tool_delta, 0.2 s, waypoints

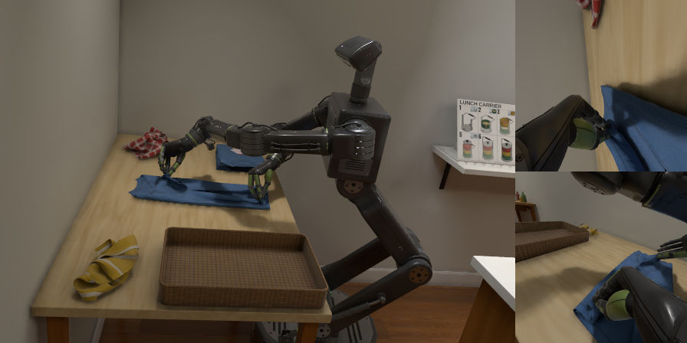R 101 683 1457, 7 87 -49, -89 -17 -42, 0, tips 13 46 122, 22 49 125, 2 49 126, -12 47 122, -28 49 109. L -239 661 1512, -17 69 -70, 93 -13 -35, 0, tips 16 -38 125, 22 -51 126, 4 -48 125, -12 -47 122, -28 -49 109. Base. Camera 722, 5 38 93, 99 -13 0

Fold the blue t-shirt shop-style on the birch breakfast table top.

R494497499500500494500t505524487i497483492m503491495r500500500l500500500 L517490500498496505500t504465483i497520491m500506496r500500500l500500500 B500500500
